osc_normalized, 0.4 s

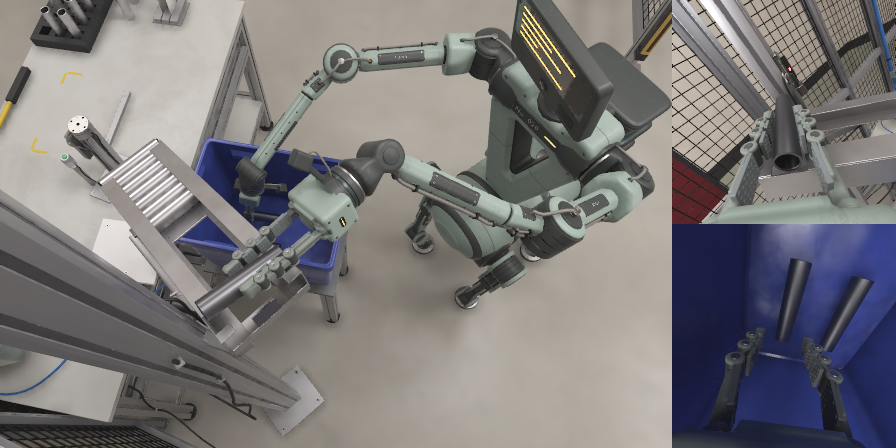R 717 -378 665, 12 -12 -98, 71 70 0, 56. L 827 53 1405, 99 16 -1, 14 -92 -37, 29. Camera 818 284 2049, -18 -32 -93, -82 56 -3

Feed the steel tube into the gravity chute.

[0.007, -0.001, -0.242, 0.000, 0.000, 0.000, 0.04, -0.003, 0.026, -0.065, -0.023, 0.138, 0.058, 1.00]
